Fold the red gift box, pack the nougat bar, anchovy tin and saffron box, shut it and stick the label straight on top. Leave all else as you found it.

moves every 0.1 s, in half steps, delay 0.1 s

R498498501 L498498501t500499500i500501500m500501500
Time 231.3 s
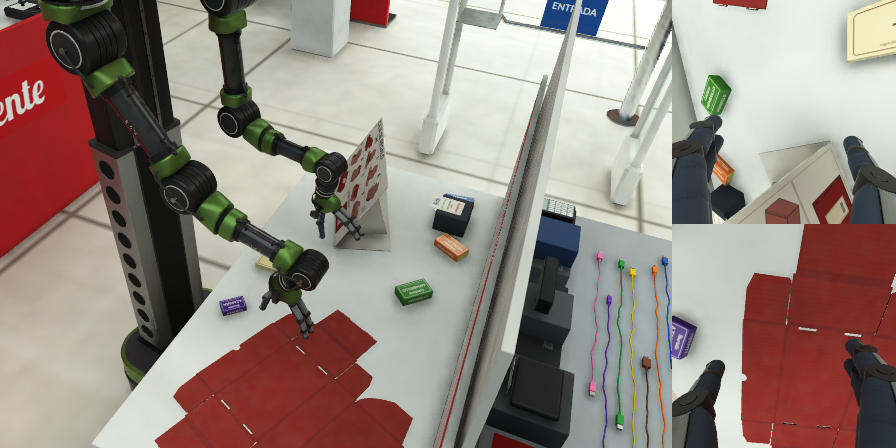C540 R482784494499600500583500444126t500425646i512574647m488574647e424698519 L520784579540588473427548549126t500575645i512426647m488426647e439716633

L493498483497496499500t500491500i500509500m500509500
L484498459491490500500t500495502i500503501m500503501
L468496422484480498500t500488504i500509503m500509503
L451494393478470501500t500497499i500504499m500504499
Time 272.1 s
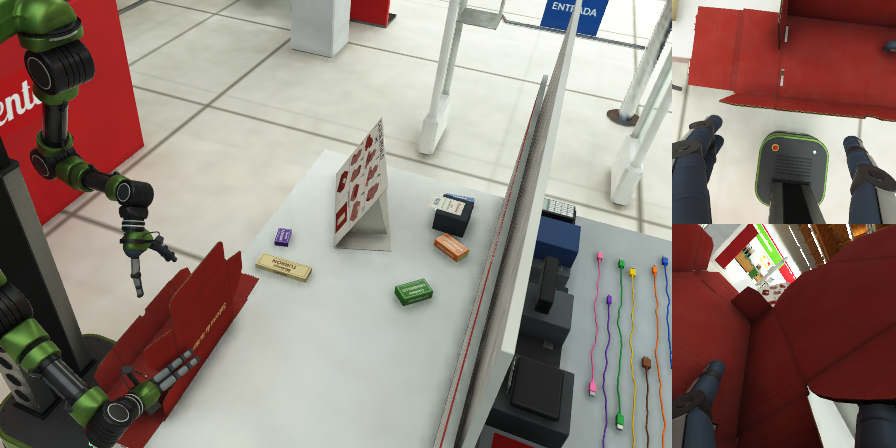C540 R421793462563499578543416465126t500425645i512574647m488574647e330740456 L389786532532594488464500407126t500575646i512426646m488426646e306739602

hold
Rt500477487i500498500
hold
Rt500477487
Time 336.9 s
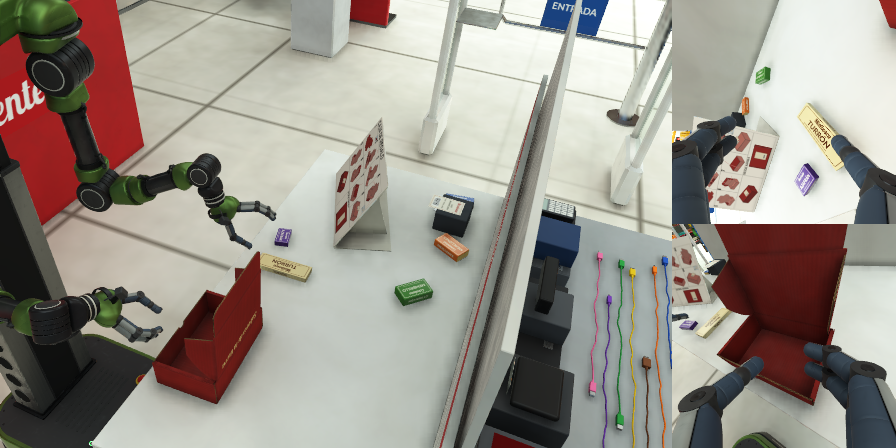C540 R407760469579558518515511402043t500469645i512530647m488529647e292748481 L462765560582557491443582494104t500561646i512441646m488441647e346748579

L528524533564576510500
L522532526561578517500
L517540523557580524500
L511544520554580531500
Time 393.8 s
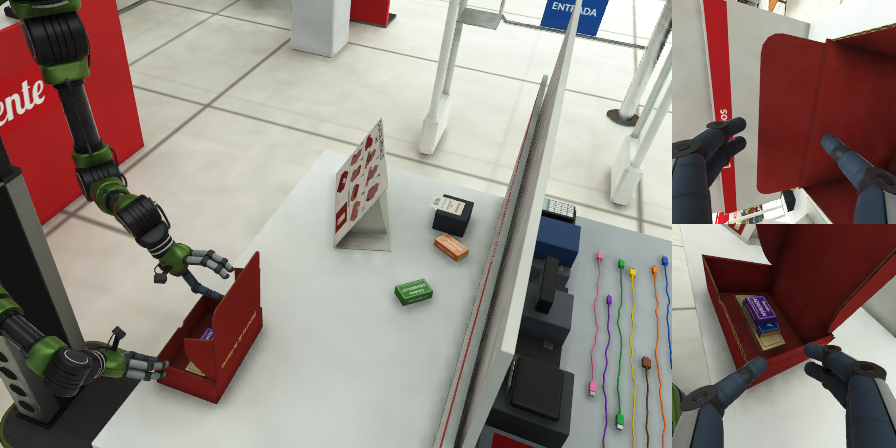C540 R408784455577553536560458432039t500473645i512530647m488529647e306728470 L449736476589532468470595511082t500550645i512451646m488451647e356726559

Rt500493502 L538530485496500489500
Rt500493502 L513540496493500481500
Rt500492502 L489548506485500462500
L471552511480500445500
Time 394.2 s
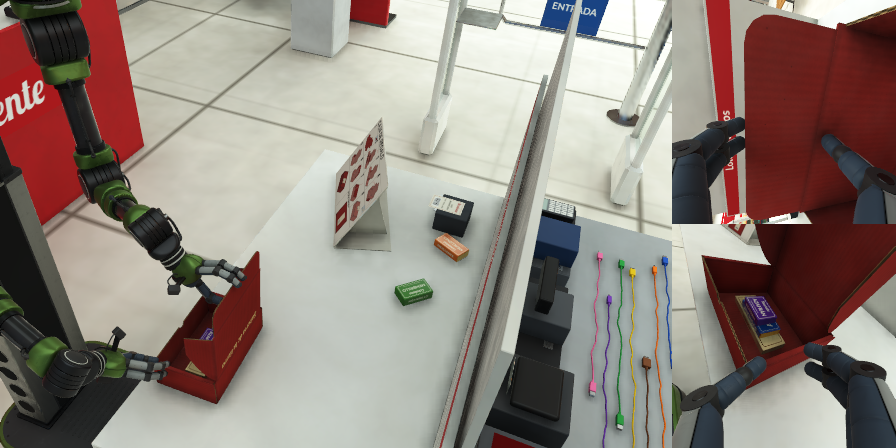C540 R408784455577553536560459432040t500472645i512530647m488529647e307728470 L454741475592522467479598507082t500550645i512451646m488451647e355726560

Rt500491502 L462556515476500433500
Rt500491501 L460564513476502433500
L461572511481504449500t500499500i500504501m500503501
Rt500490501 L465576508488504466500t500494500i500510501m500509501
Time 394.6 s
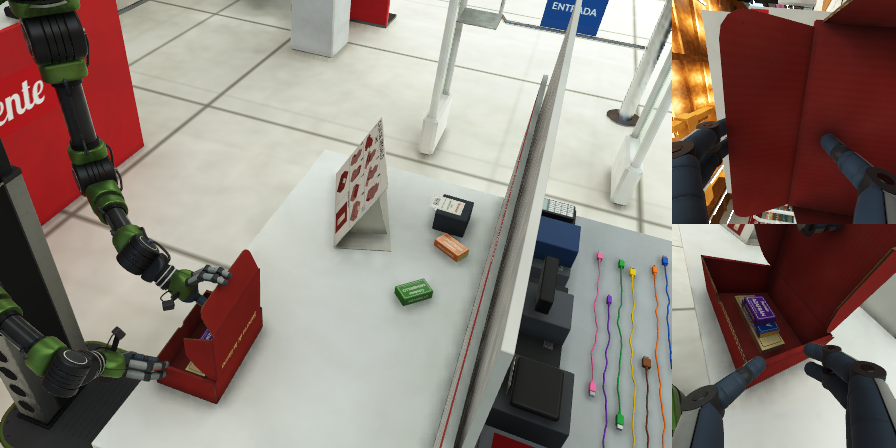C540 R408784455577553535560458432041t500471645i512530647m488529647e307728470 L448748477593485468514599495092t500550645i512441645m488440645e349727568

L469576507493504481500t500488500i500516502m500515502
Rt500489502 L473568507496502487500t500482498i500520501m500520501
L479562506496502490500t500506500i500507501m500507501
Rt500489502 L484556503498500490500m500503500
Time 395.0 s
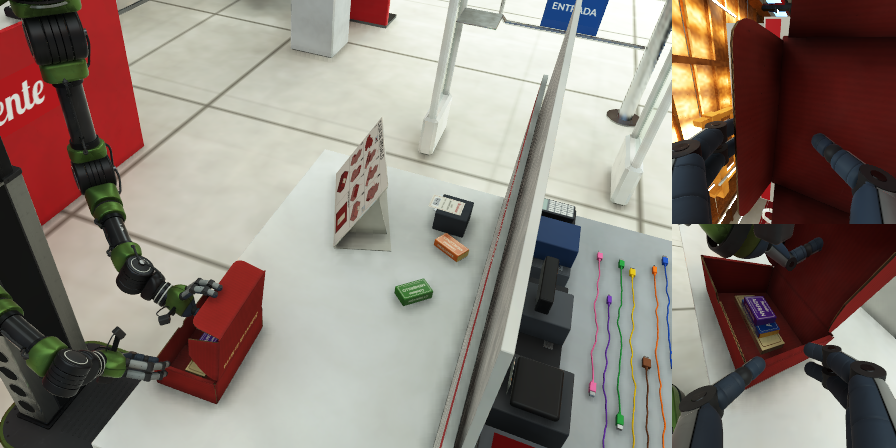C540 R408784455577553536560458432042t500471645i512530647m488529647e307728470 L444758478591475467523597491067t500537645i512452646m488453647e348727569

R498512500t500488502 L492542501499500494500m500499500
L496524501
Li500504500
Rt500488501 Lm500504500
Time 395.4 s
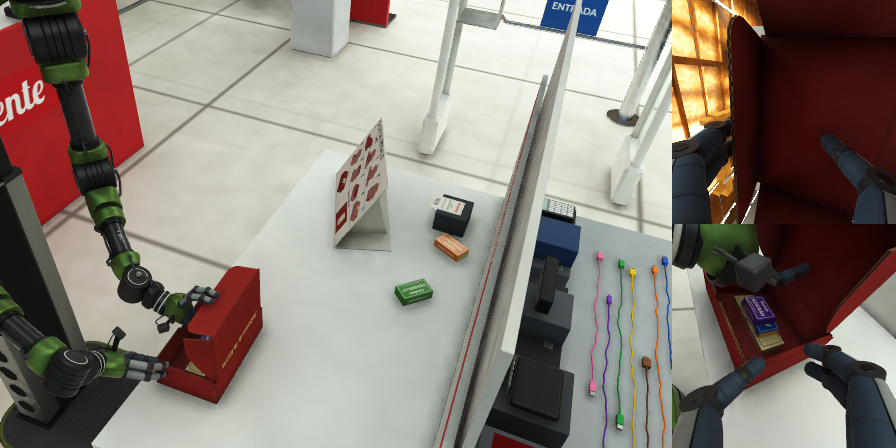C540 R408784455577553536560458432042t500470645i512530647m488529647e307728470 L442763478590472467526596490084t500550645i512449646m488449647e349727567

L500502500i500505500
Rt500487501 Lm500505500
L493488507503500504500t500496500i500503500m500503500
L479464518504500510500t500489500i500509500m500508500
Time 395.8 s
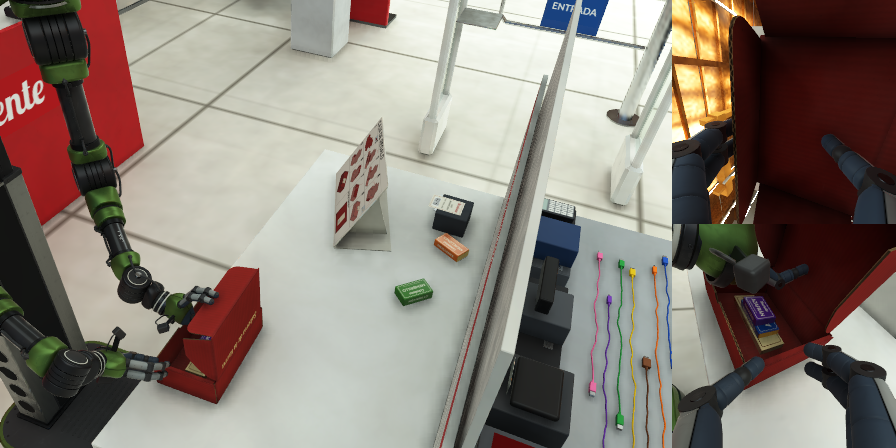C540 R408784455577553536560458432043t500470645i512530647m488529647e307728470 L442763479590473467526596490083t500550645i512449646m488449646e348727568

Rt500487502 L461438531509500517500t500480499i500515500m500514500
L447422544516502524500t500480498i500517500m500516500
L438412553527504528500t500506500i500500501m500501500
L430404563538506532500t500514501i500494500m500494500
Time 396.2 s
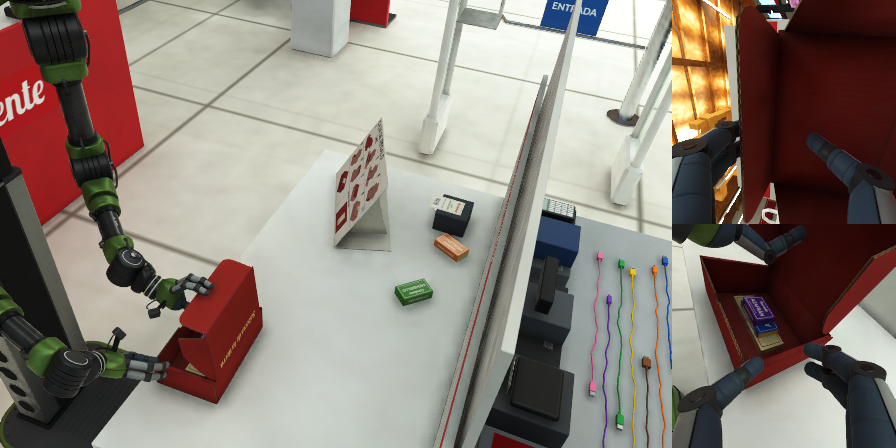C540 R408784455577553536560458432043t500469645i512530647m488529647e307728470 L435753484592485465515599498053t500532644i512462647m488462647e342727579

L427400537546514520500i500491500m500492500
L427396488550526497500i500496499
L429394441552536475500
L428392415554540460500
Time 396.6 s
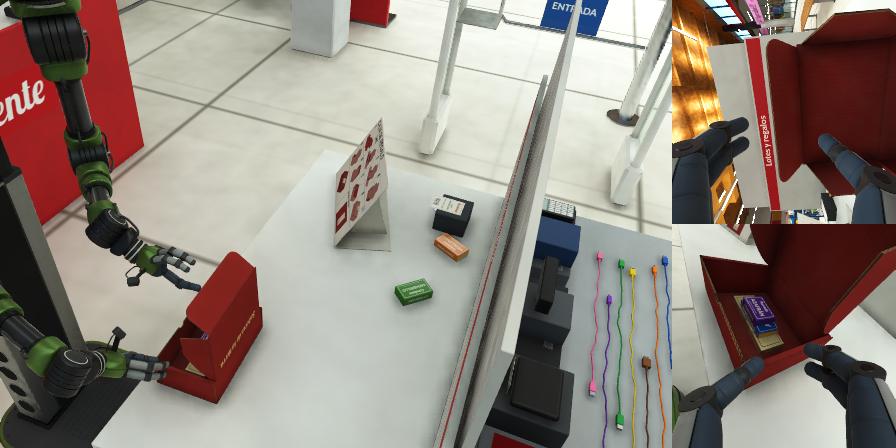C540 R408784455577553535560458432043t500469645i512530647m488529647e307728470 L424737486588499453513597522076t500547646i512454646m488454647e339727587

Rt500487502 L425392408557540454500
L422394412560538451500
L421396420563536452500
L423400432567534454500
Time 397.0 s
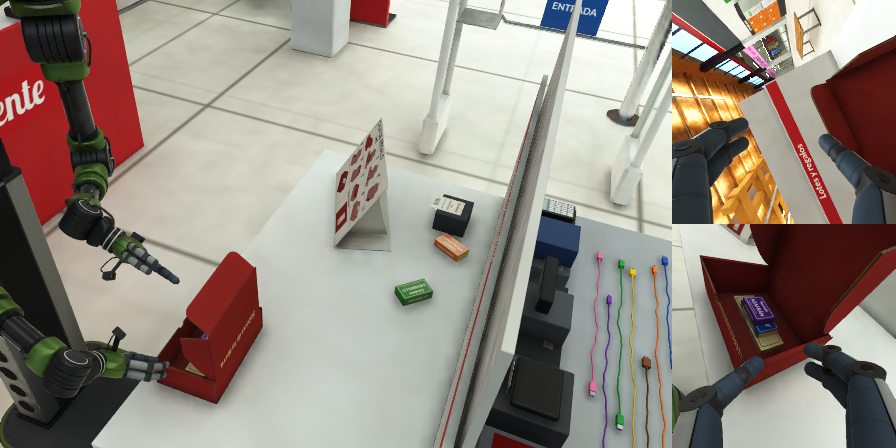C540 R408784455577553536560458432043t500469646i512530647m488529647e307728470 L412720471575497434543578545076t500547646i512454646m488454647e343727581

L430408445572530457500
L440418460574526461500
Rt500487501 L457430475578520468500
L476444492579516476500
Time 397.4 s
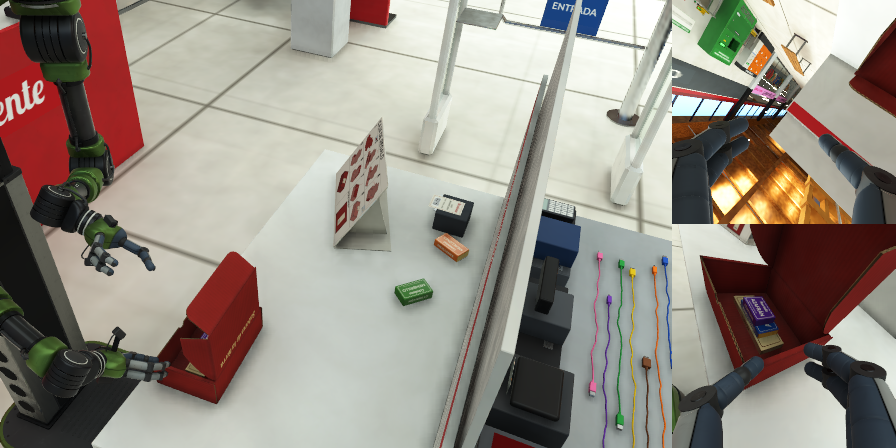C540 R408784455577553536560458432043t500469646i512530647m488529647e307728470 L401707463565511424565545562076t500547646i512454646m488454647e345728573

L499458506579512486500
L520474521578510494500
L544488533578508505500
Rt500486501 L570502543580506516500
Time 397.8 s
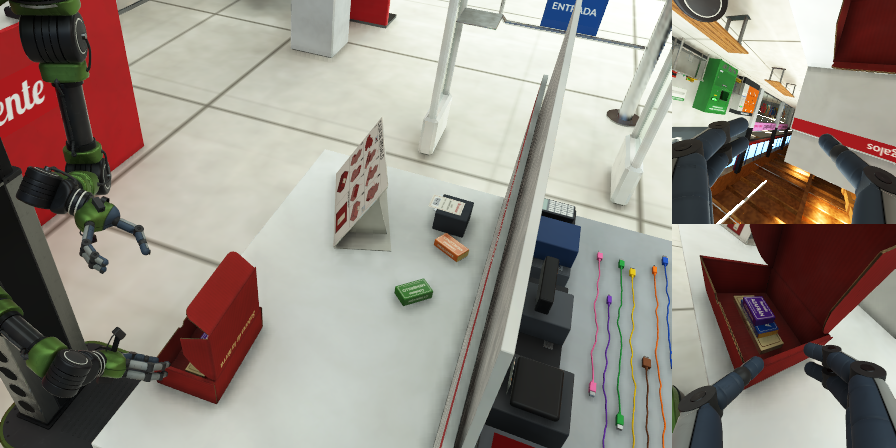C540 R408784455577553536560458432043t500469646i512530647m488529647e307728470 L403702465561539431571512570076t500547646i512454646m488454647e347727562

L595518546576506529500
L620534546572506540500
L637550541560506550500
L646562531546506557500
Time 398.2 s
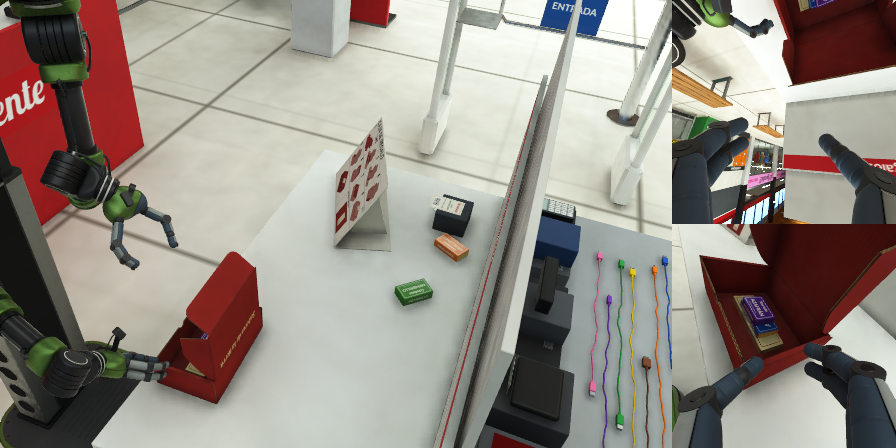C540 R408784455577553535560458432043t500469645i512530647m488529647e307728470 L419708472548573451572498569076t500547646i512454646m488454647e355723548

L648576521534506565500
L644586511521504573500
L633592505510500579500
L618594500499494586500
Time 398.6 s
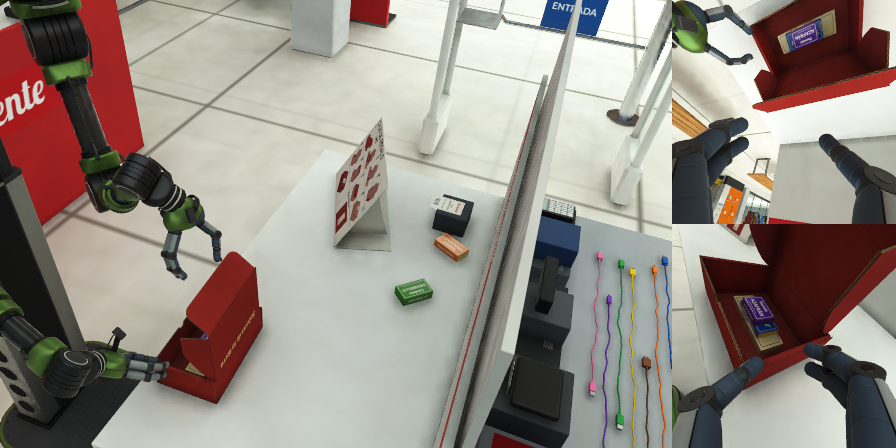C540 R408784455577553536560458432044t500469645i512530647m488529647e307728470 L441721475515592463572515568076t500547646i512454646m488454647e375715538

L595588498491490587500
L572578495485486588500
L546568498486484571500
L522562498490488546500
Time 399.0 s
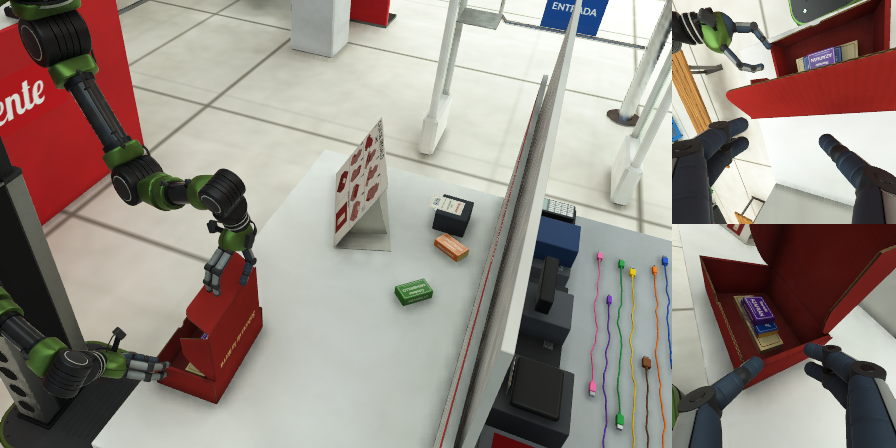C540 R409784455577553536560459432044t500469645i512530647m488529647e307728470 L454734474474587458553549570076t500547646i512454646m488454647e394704535

Rt500487502 L506562499
L496564501
L496556501
hold
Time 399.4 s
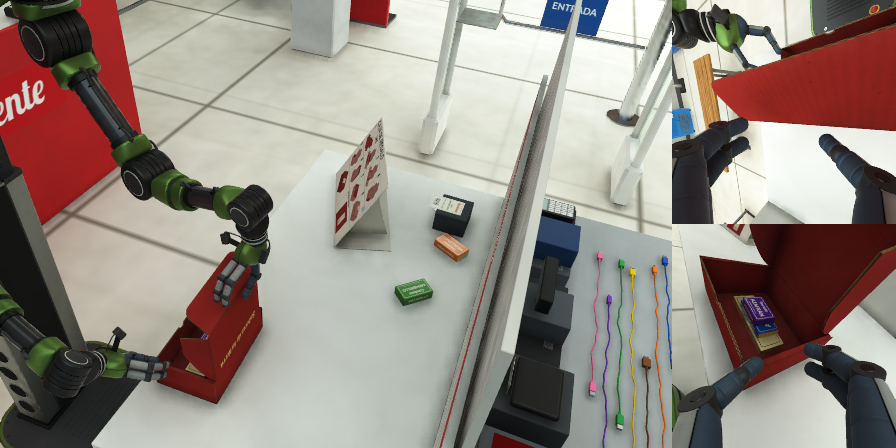C540 R408784455577553536560458432044t500469646i512530647m488529647e307728470 L454744474467583455545555570076t500547646i512454646m488454647e396703537

hold
Rt500487501 L498506500
hold
hold
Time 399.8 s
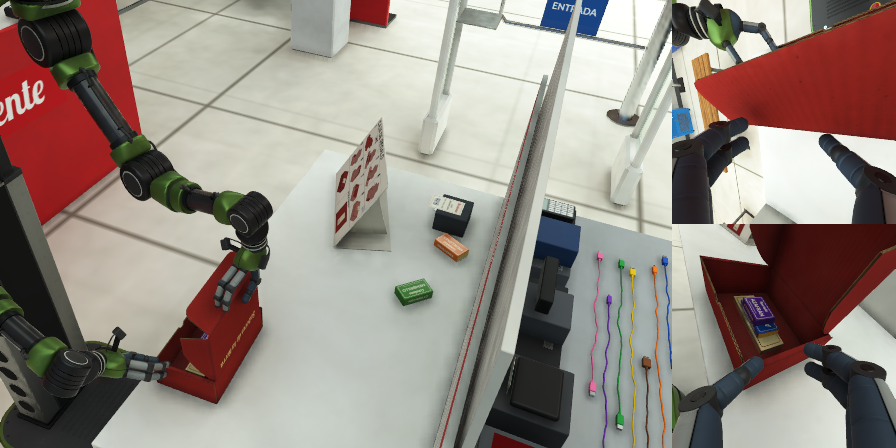C540 R408784455577553536560458432043t500469646i512530647m488529647e307728470 L454746474468583455546555570076t500547646i512454646m488454647e396704537

L477502508502508498500
L454506516503518493500
L435510524506530489500
L428512527507538484500
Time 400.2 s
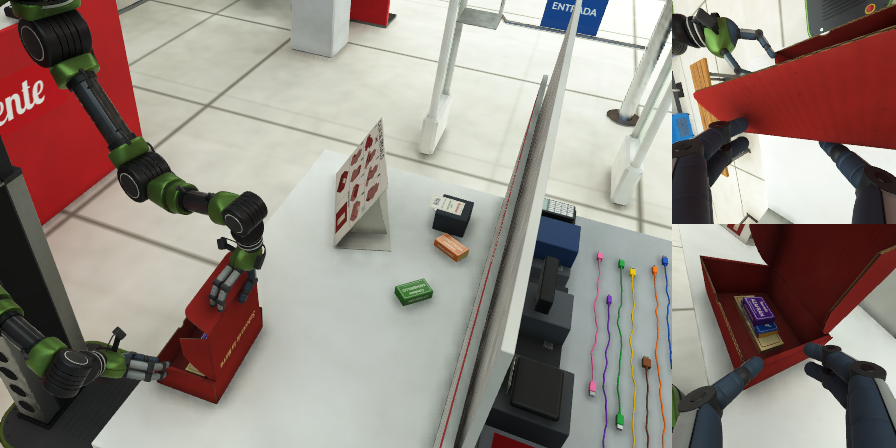C540 R408784455577553536560459432043t500469646i512530647m488529647e307728470 L449747476467585459552553567076t500547646i512454646m488454647e391707538

L428516529509546482500
R496510501 L428520529511550480500
R497496494 L430524530510554478500i500501501
R500478486 L431528532512558476500
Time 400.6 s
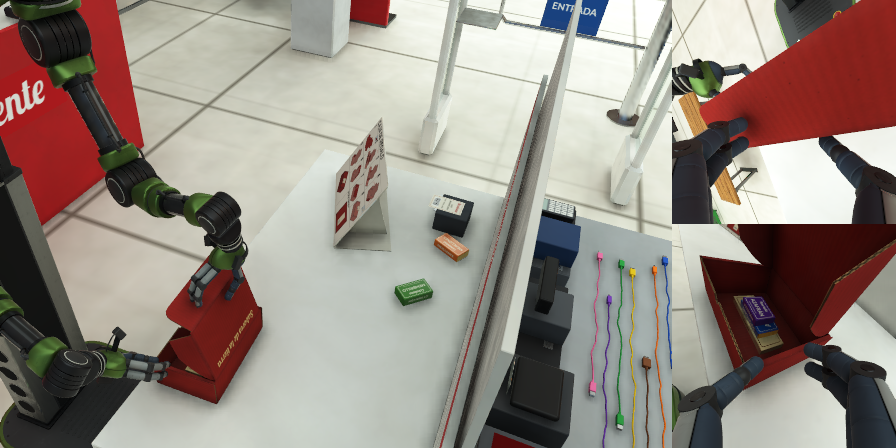C540 R408784454577553535560459432044t500468646i512530647m488529647e307728470 L438750480467590472573543553077t500547646i512453646m488454647e381714542

R518472473 L435532534511558472500i500502501
R542472462t500493501 L435536534508556466500
R576480456t500506500 L435542536505552460500
R598490458t500511499 L441544533503548459500i500502500
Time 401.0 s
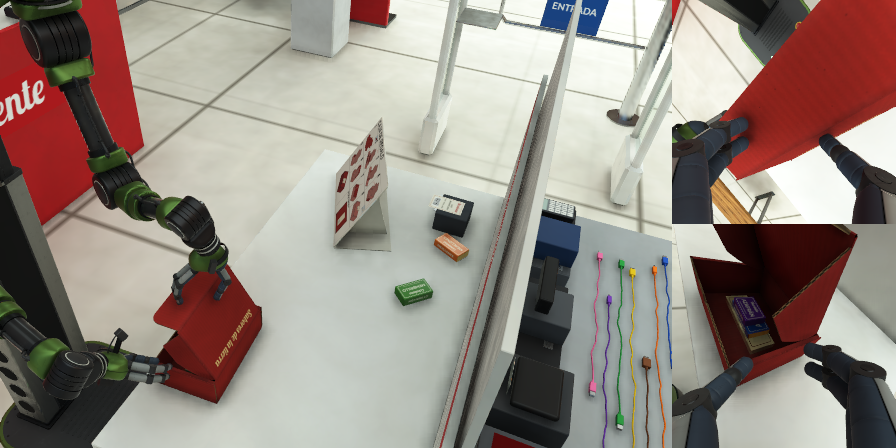C540 R414780449577554535560458432055t500458647i512530647m488529647e312728467 L428755485477596485592526529077t500548646i512454647m488454647e368721549

R595504475t500511499 L458534526503534469500
R576516495 L476518516
R546530506t500503499 Lt500499500
R522538508 L495502505500502498500
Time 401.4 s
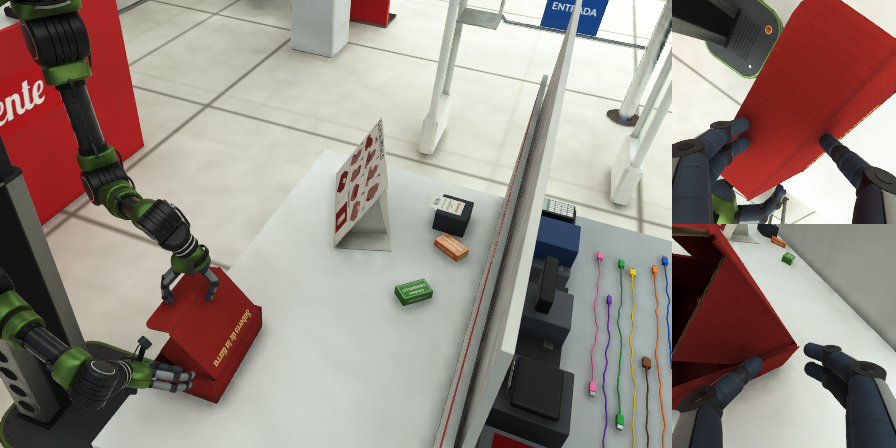C540 R427782446577554535560458432044t500468646i512530647m488529647e323726460 L424760489488599489598513515077t500548646i512454647m488454647e360725556

R505530505
R499518504 Lt500498499i500501499
hold
Rt500496502
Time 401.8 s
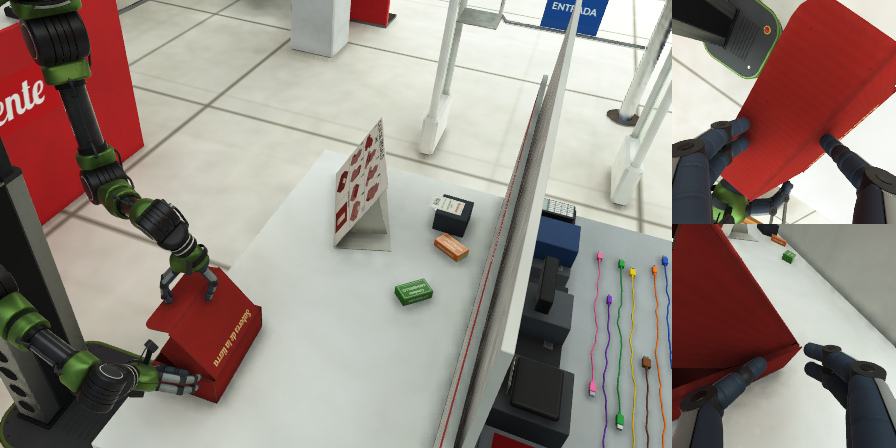C540 R428785447577553535560458432039t500473644i512530647m488529647e325725459 L423760489489599489598513515076t500548645i512455646m488454647e359725557

Rt500494502 Lt500498500i500499500
Rt500493502
R500508500498502500500t500492502 L496506503498500490500t500498501
Rt500491502 L487514506497498474500i500499501
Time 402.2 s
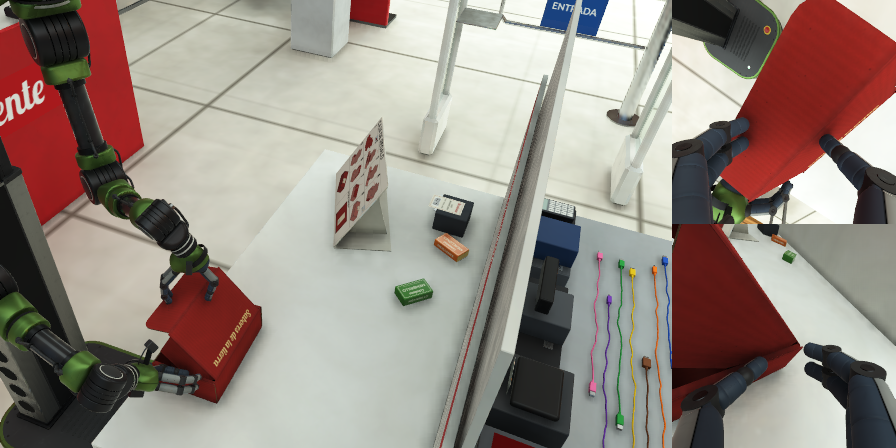C540 R428785447577553536561458432039t500473644i512530647m488529647e325725459 L423760489489599489598512515076t500547645i512454646m488454647e359725557

Rt500490502 L481526507496494454500
Rt500490502 L478534504493488438500
Rt500489502 L482538499492478430500
L486538492490468429500m500501500
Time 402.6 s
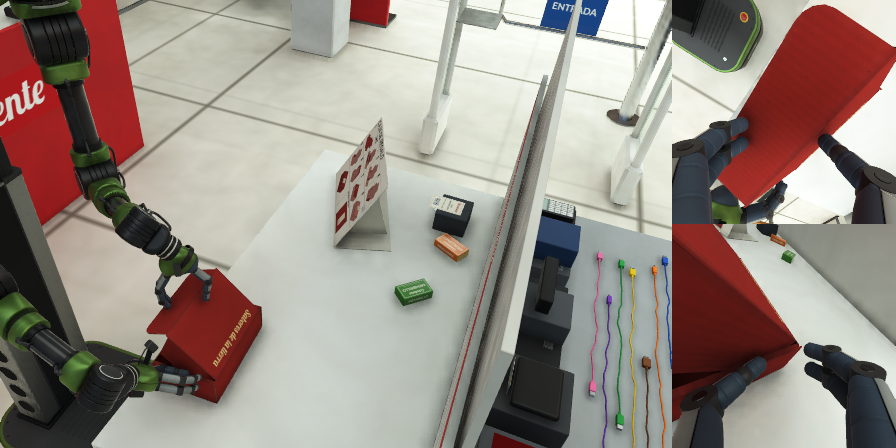C540 R428785447577553535560458432040t500472645i512530647m488529647e325725459 L421764490517598487597485521076t500546646i512453647m488453646e350727566

Rt500488502 L490538488486460431500
L491540483482454434500
Rt500488502 L490544488480460443500t500501500
Rt500487502 L486546492484470452500m500502501
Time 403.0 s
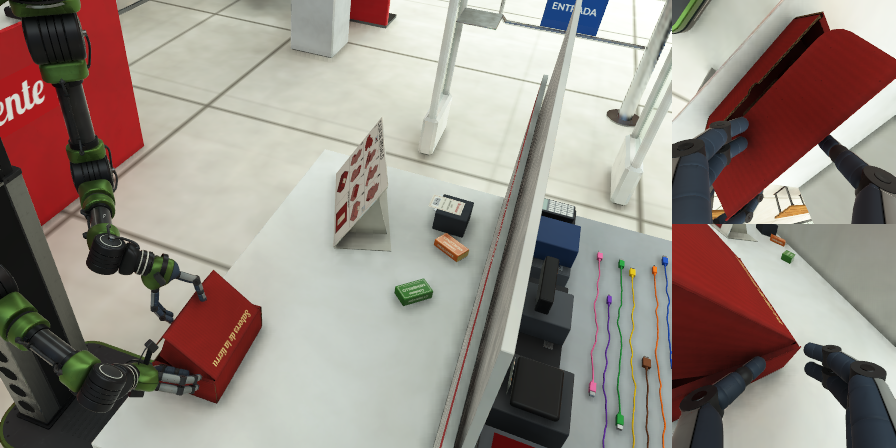C540 R428784447577553535560458432041t500471645i512530647m488529647e325725459 L420770488553584488579457543077t500547646i512454647m488453646e347727568

L484546499488480464500m500503501
R499512504t500487502 L480548501494486477500
Rt500486502 L482540503496490489500
Lt500497500i500501500
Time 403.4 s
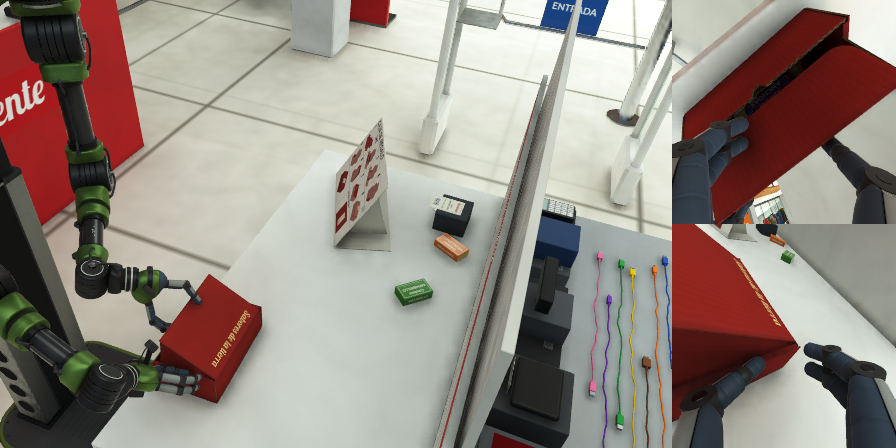C540 R428784447577553535560458432041t500471645i512530647m488529647e325725459 L417777488566574490567447552078t500549646i512454647m488453647e347727566

L496514501t500493500i500504500m500505500
Rt500485502 Lt500489500i500507500m500508500
Lt500488499
Lt500490499
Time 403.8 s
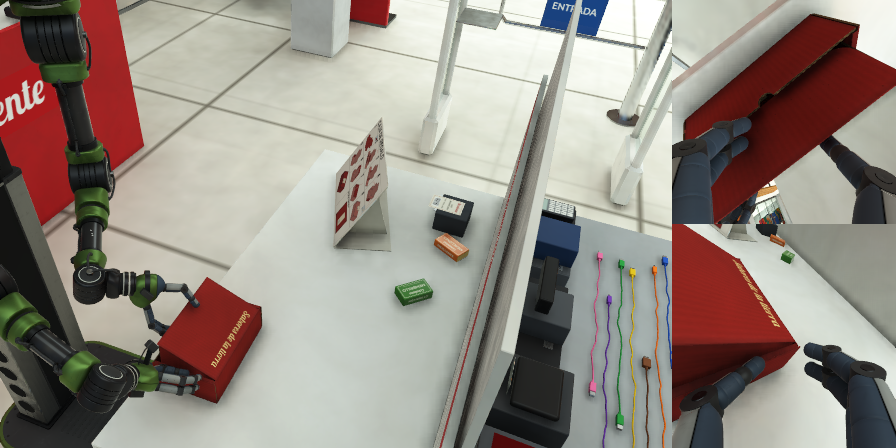C540 R428784446577553535560458432042t500470646i512530647m488529647e325725459 L416779488567574490566447552072t500545645i512459647m488453647e347727566

L502500500i500502499
Rt500485501 Lt500496500i500500499m500506499
Rt500484501 L500498500501500504500t500499501i500498500m500505500
L496498503506502525500i500497500
L493496507511506551500t500499500i500497500m500504500
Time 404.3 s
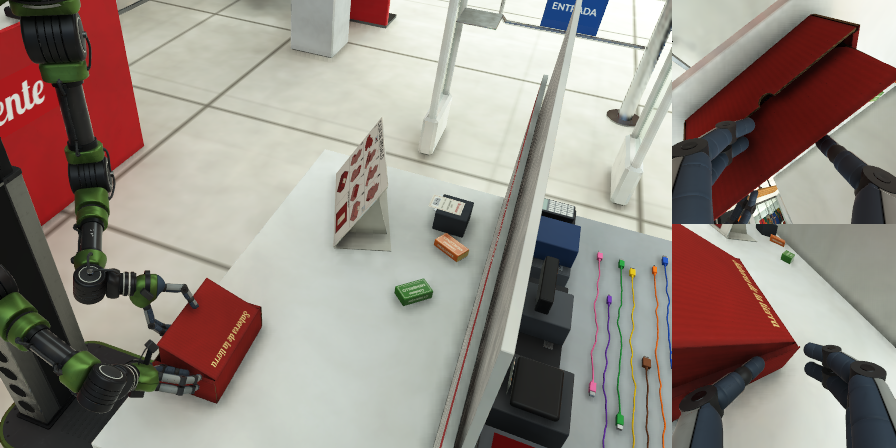C540 R428784446577553535560458432042t500470645i512530647m488529647e325725459 L416779488566575490567447552070t500544645i512460647m488454647e347727566

L490496510512510571500t500499500m500503500
R495510505 L490498510510512579500
R492496503 L489506506503506575500t500504500i500496500m500497500
R486476498t500484502 L489514504497496565500
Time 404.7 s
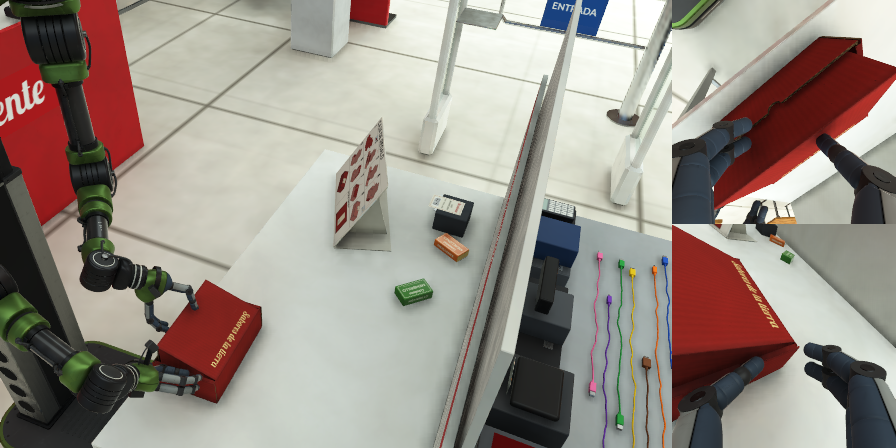C540 R428784446577553535560458432043t500469645i512530647m488529647e325725459 L414779489535594494584472546071t500545646i512457646m488457647e349727564

R475456482t500485501 L490522500495488554500t500504500i500497500
R465440461 L491526493493484544500
R456426447t500504500 L492532487496482535500
R452422443t500512499 L493532483497482527500t500499500
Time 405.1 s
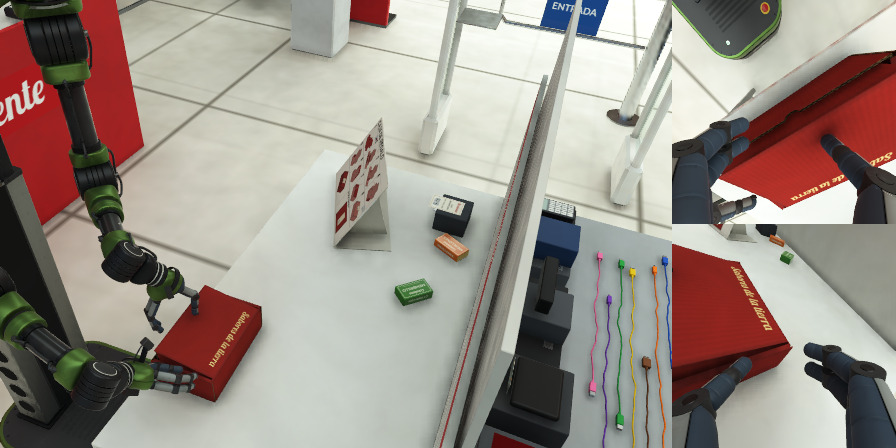C540 R425778443577554534560458432058t500454647i512530647m488529647e322726460 L412783489506600492586498551079t500550645i512454646m488454647e353726559

R460442458500498500500t500513499 L496524487499486518500t500498500
R475466476t500509499 L497510492t500497500
Rt500505499 L498478498
L498444500t500497500
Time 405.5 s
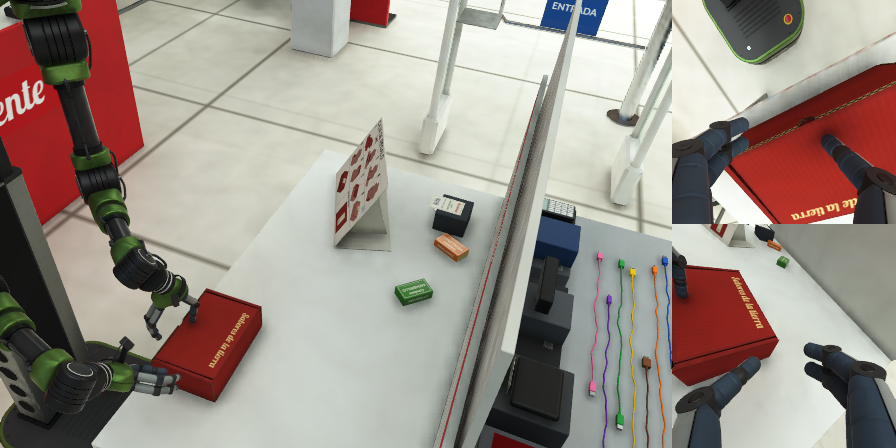C540 R419769436577554535560458432045t500467646i512530647m488529647e320726459 L411786487497600492582507557078t500549645i512454646m488454647e355725556

L500418502
L499412504
L498434502t500501500
hold
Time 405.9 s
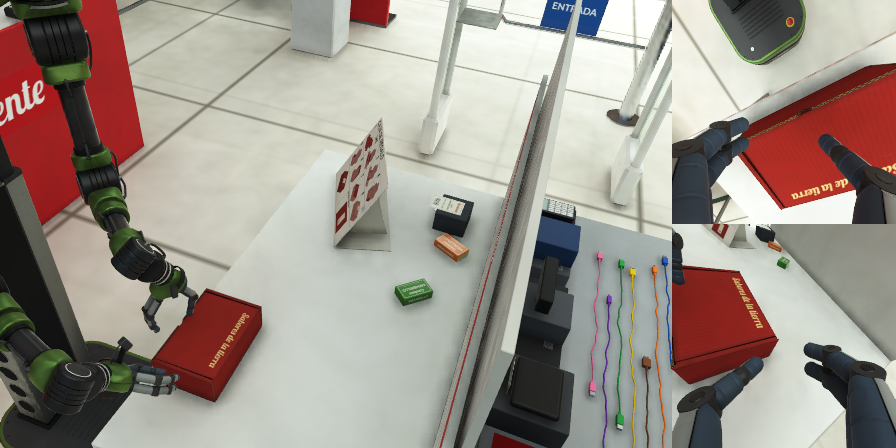C540 R419769436577554535561458432043t500469645i512530647m488529647e320726459 L411774487497600492582507557076t500547645i512454646m488454647e355725556

hold
hold
hold
hold
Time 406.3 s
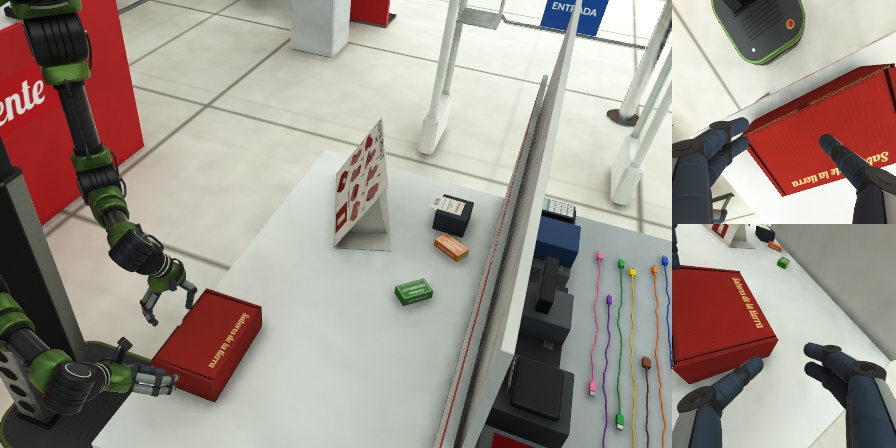C540 R419769436577554535561458432043t500469645i512530647m488529647e320726459 L411772486497600492582507557076t500548645i512454646m488454647e356725555

hold
R499498504
hold
R499498504
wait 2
L522500521495492497500t500491500i500509500m500508500
L546502541493482493500t500488500i500512500m500512500
L577506570488470488500t500488500i500512500m500512500
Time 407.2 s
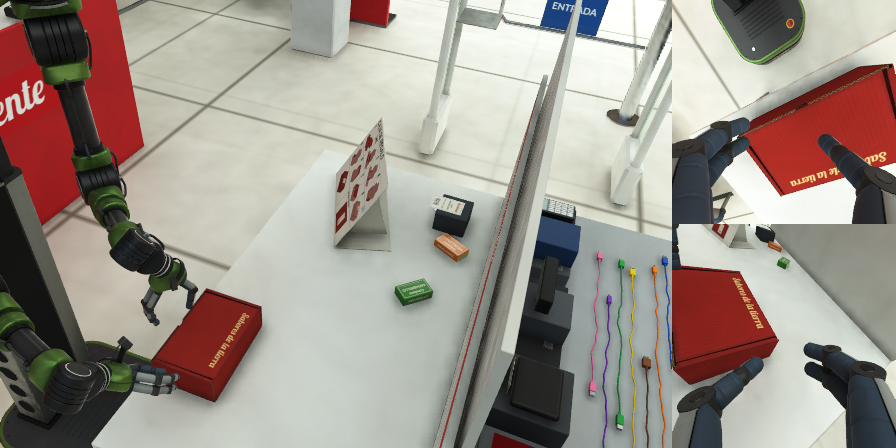C540 R419769436577554535561458432043t500469645i512530647m488529647e320726459 L414772488498600490580507560065t500541645i512460647m488460647e356725556

L597506593483462485500t500488500i500512500m500512500
L607506611481456483500t500488500i500512500m500512500
L607504623480452481500t500488500i500512500m500512500
L600502631482450479500t500494499i500505499m500505499
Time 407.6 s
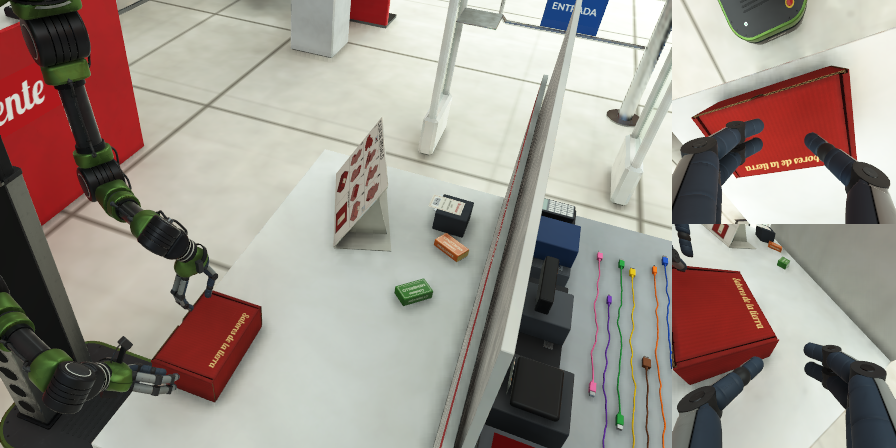C540 R419769436577554535561458432043t500469645i512530647m488529647e320726459 L430773504509598482566508575037t500527645i512474647m488473647e355727563

L591500634484452478500t500498500i500502500m500503500
L574498621486458480500t500495499i500504499m500504499
L556498602491466483500t500487497i500510498m500510498
L534498567494478489500t500498500i500501500m500502500
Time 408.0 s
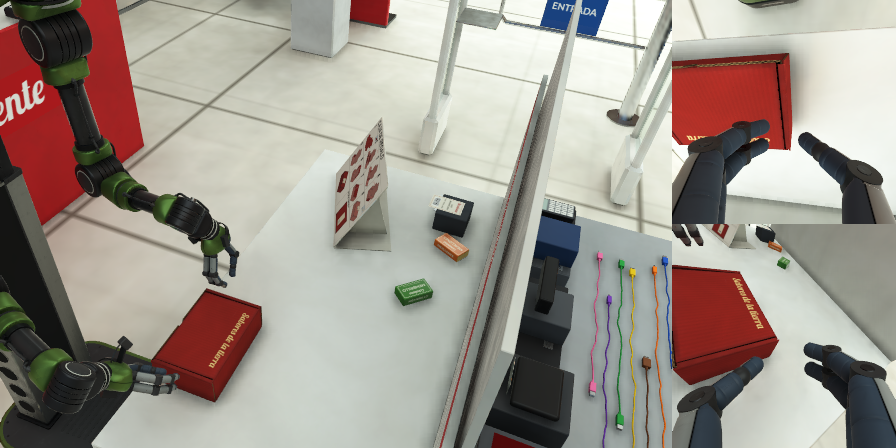C540 R419769436577554535561458432043t500469645i512530647m488529647e320726459 L443773523524595477547509588025t500521644i512479646m488479646e352727569

Lt500493498i500506499m500506499
Lt500506502i500496501m500496501
Li500497501
hold
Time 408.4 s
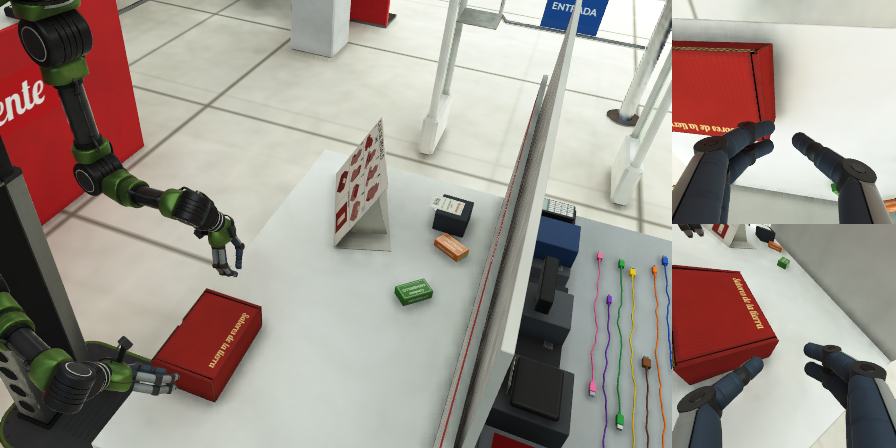C540 R419769436576554535561458432043t500469645i512530647m488529647e320726459 L446773527527594477543509590023t500520645i512480646m488480646e351727570

hold
B502501500
B506505500
B513511499
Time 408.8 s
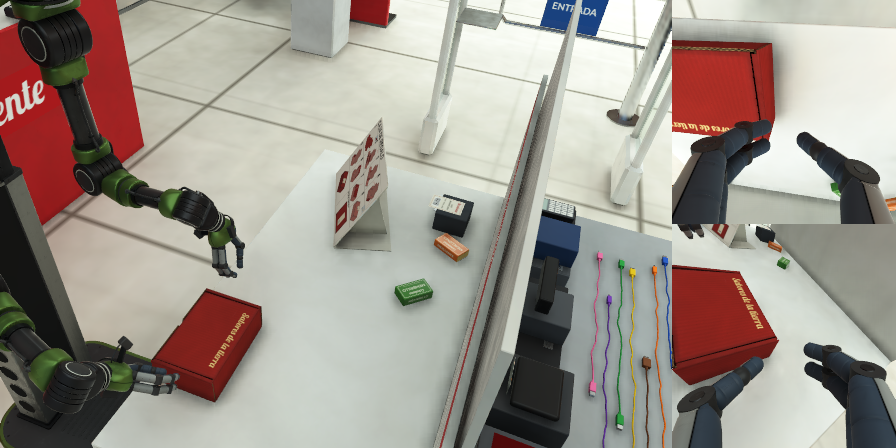C540 R420769436577554535560458432043t500469645i512530647m488529647e321726460 L446772527527594478543509590027t500523645i512478646m488478646e352727570

B521517498
B529523498
B535528498
B540532497
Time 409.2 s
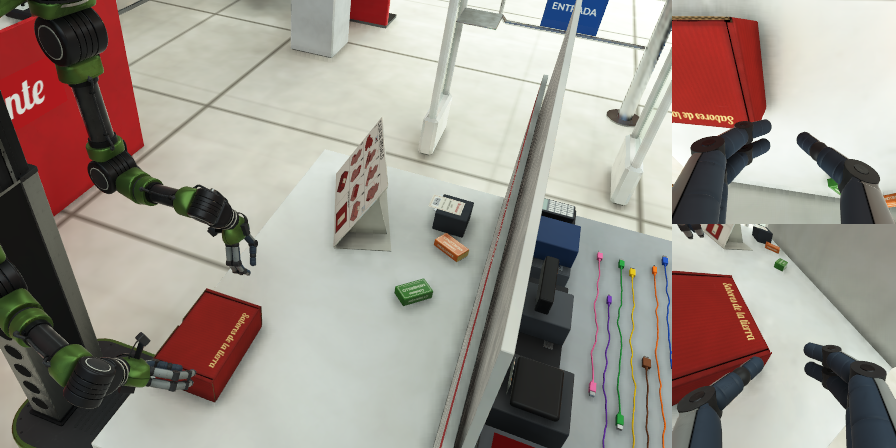C540 R433769440577554535560458432043t500469645i512530647m488529647e334726464 L460772531527594478543509590027t500523645i512478646m488478646e365727575

B545536496
B550540496
B553543496
B556544496
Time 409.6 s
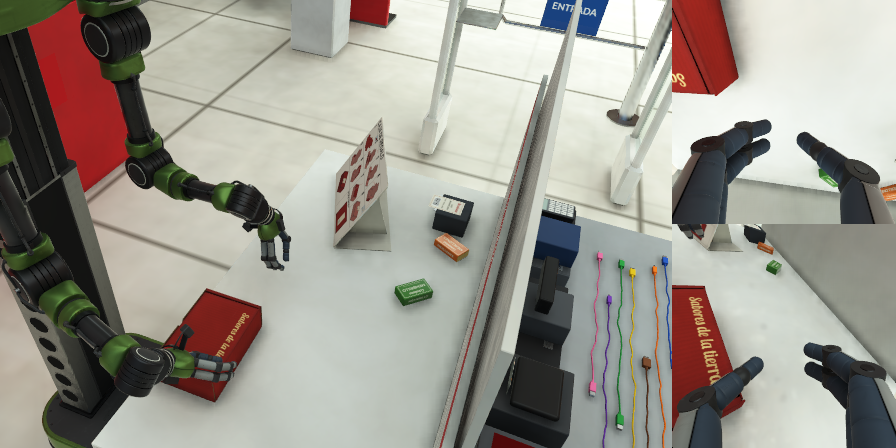C540 R456769447577554534559458431043t500469645i512530647m488529647e358726472 L484773537527594477544509589027t500523645i512478646m488478646e390727582

L501500504 B557545496
B558546496
B557546496
B556544496
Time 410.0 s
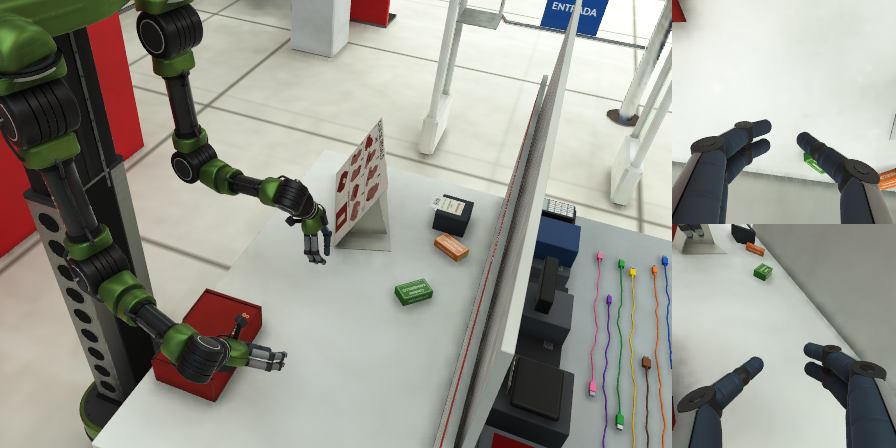C540 R485769455577554533559458431043t500469645i512530647m488529647e386726480 L514773545527594477545509589027t500523645i512478646m488478646e420727590

B553542496
B549540496
B545537497
B540532497
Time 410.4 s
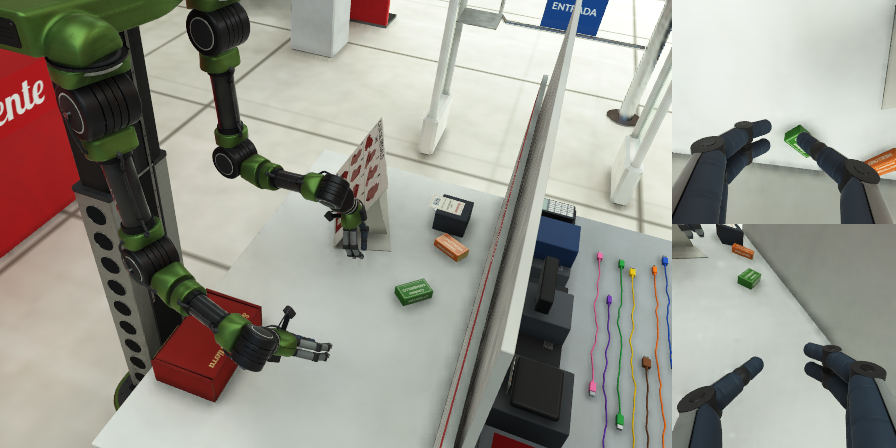C540 R509769461578554532558458430043t500469645i512530647m488529647e410726488 L539773551526594476546509588027t500523645i512478646m488478646e445727598

B535527497
B528522498
B522517499
B514512499
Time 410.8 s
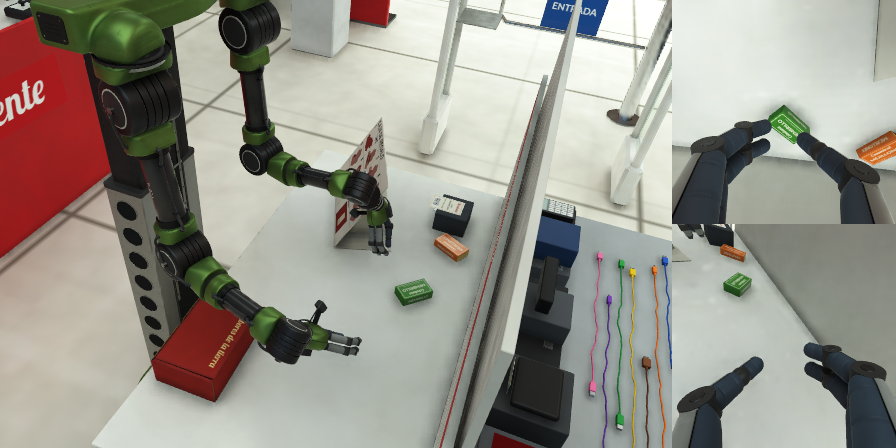C540 R524769465578554532558458430043t500469645i512530647m488529647e425726492 L555773554526594476547509588027t500523645i512478646m488478646e461727602

B507506499
hold
hold
hold
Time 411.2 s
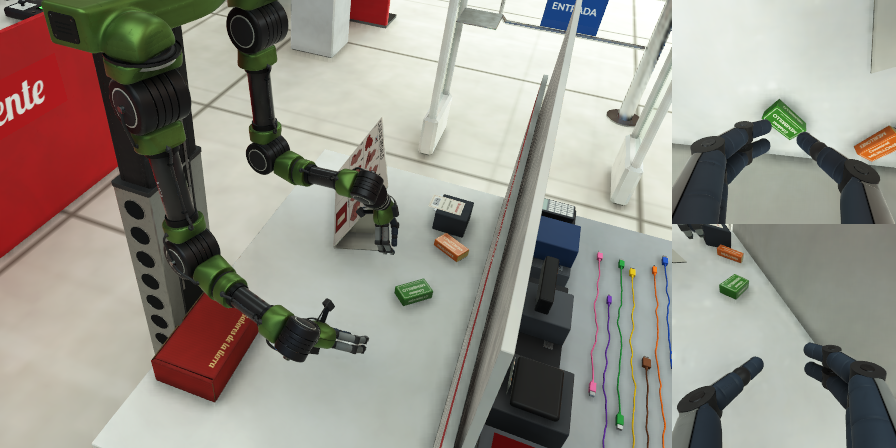C540 R525769466578554531557458430043t500469645i512530647m488529647e427726493 L556773555526594476547509588027t500523645i512478646m488478646e463727602

hold
hold
hold
hold
